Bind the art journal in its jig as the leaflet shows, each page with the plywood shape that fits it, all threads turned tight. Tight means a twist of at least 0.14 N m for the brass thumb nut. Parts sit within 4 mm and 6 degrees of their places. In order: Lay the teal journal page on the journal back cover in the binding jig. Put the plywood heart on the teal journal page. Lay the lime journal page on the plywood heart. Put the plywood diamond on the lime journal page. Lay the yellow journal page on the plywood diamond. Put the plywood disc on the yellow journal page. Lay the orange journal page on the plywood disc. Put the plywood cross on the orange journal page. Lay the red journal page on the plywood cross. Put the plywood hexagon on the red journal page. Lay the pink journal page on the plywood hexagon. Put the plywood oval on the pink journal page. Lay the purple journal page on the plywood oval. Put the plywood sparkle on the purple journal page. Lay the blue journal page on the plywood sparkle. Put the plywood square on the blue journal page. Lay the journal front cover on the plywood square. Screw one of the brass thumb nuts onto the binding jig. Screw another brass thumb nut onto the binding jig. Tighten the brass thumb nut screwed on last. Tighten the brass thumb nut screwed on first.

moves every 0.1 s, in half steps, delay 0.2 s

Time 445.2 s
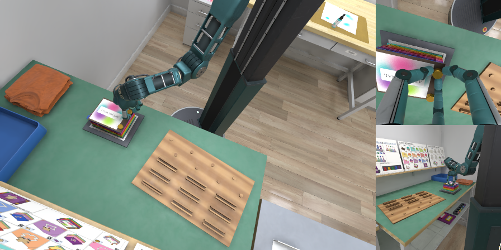C563 R462695357501600500591499458021t500479652i516509651m484509652e529648392

R498498499499422502500t500504499i498499499m504498498
Rt500509497i492495496m509495495
R498500499500530500500t500513494i486492491m515491491
R500500500498584499500t500509496i487493493m513492492
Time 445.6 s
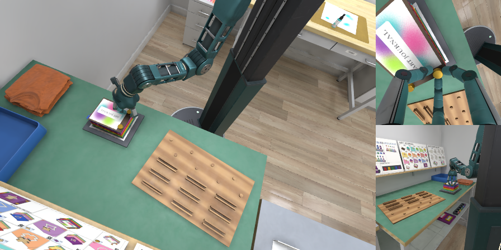C563 R462695357500600501598500522019t500480652i515509652m486508652e533650397

R500500500499612502500t500509496m513492492
R500500500500618500500t500510495i486492492m515492491
R500498500500618500500
R499498502502612501500
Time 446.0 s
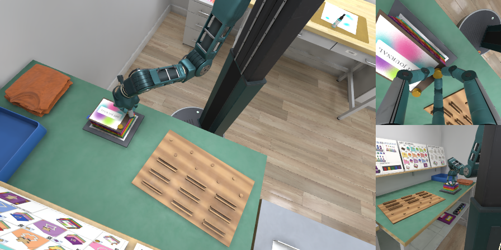C563 R462695356500600500594500465016t500482651i514508651m487508652e528648390

R499498502502578501500
R499498502502542499500
R501498502501516498500
Rt500508497i489494494m512493493
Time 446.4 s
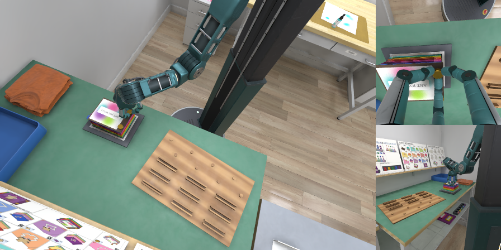C563 R462695356499600500552500415016t500482651i514508651m487508651e521644384

Rt500509496i487493493m514492492
Rt500510495i486493492m515492491
Rt500508497i490495495m512494494
R501498502500498500500t500503499i496498498m504498498
R501498502500490500500t500499500i501500500m499500500
R501500502498452499500t500499500i501501500m499501500
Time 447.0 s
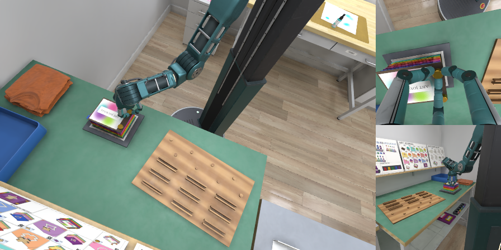C563 R462695356500600500549500413017t500482651i514508651m487508652e521643383

R502500501498410499500t500498500i501501500m499501500
R502500501500388500500t500498500i501501500
R500500500499382502500t500501500i499499500m502499499
R500500500498382501500t500506498i493496497m509495496
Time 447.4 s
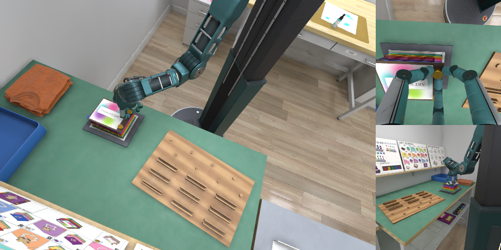C563 R462695357501600500580499440021t500480652i516509652m484509652e527647389

R500500500498390501500t500511495i487492493m514492492
R498498499499422502500t500512495i486492492m515491492
R498498499m514492492
R498498499498530501500
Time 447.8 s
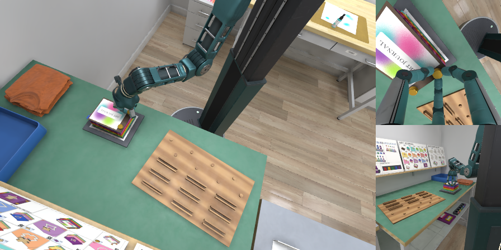C563 R462695357501600501599499515017t500481651i514508651m487508651e532650396

R500498500498582499500t500508497i489494494m511493494
R500498500500610500500t500508496
R498498499500618500500t500510495i488493493m513493493
R498498499502618501500t500511495i487492493m514492492
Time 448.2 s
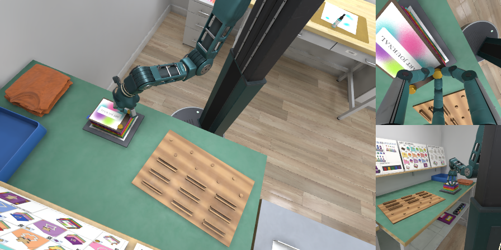C563 R462695357501600500599499486016t500481652i514508651m487508651e530649393

R500498500502612501500t500508497i490494495m511494495
R500498500502580501500t500502499i497498498m504498498
Rt500499500i501500500m499500500
R499498502501470498500t500498500i501501500
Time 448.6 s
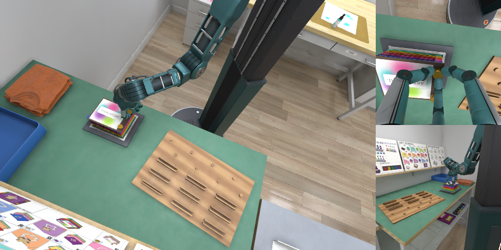C563 R462695356500600500558500419017t500482652i514508651m486508652e522644384

R501500502499416498500t500498500i501501500m498501500
R501500502498388499500
R502500501499382502500t500501501i502501501m499501501
R500500500499380502500t500503501
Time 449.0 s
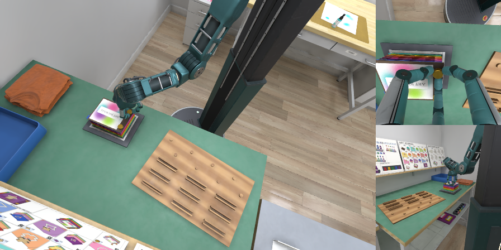C563 R462695357501600500580499439022t500479652i516509651m484509652e527647389

R500500500499386502500t500504501
R498500499498420501500t500502499i497498499m503498499
Rt500506496i491495495m510494495
R501500498498530499500t500510494i485492492m515491491
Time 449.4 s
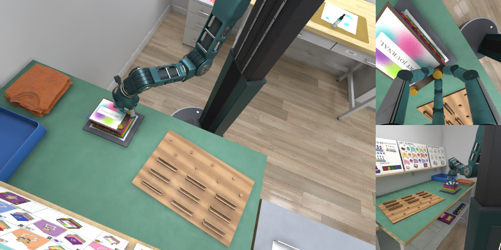C563 R462695357500600501599500516022t500481653i517510652m484509653e532650396

R502500499500584500500i488493494m513493493
R501498498500612500500m512493493
R500498500502618501500t500510495i488493493m513492492
R500498500502620501500
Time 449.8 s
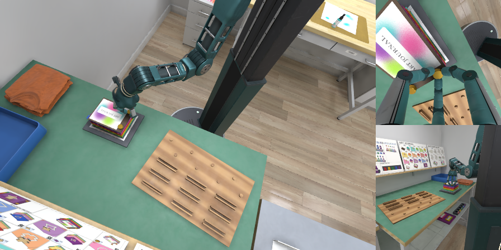C563 R462695357501600500599499486016t500482651i514508651m486508651e530649393

R500498500502612501500t500508496i491494495m510494494
R500498500502578501500t500502499i497498499m504498498
Rt500499500i501500500m499500500
R500498500500470500500t500499500i501501500
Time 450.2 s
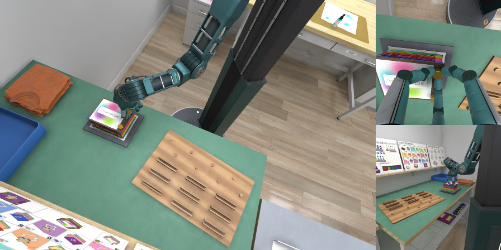C563 R462695357500600500559500419017t500482651i514508651m486508651e522644385

R500498500500416500500t500498500i501501500m499501500
R502498501500388500500i501501500m499501500
R501500502500382500500t500498501i502501501m501500501
R499500502498382499500t500501500i499499500m502499500
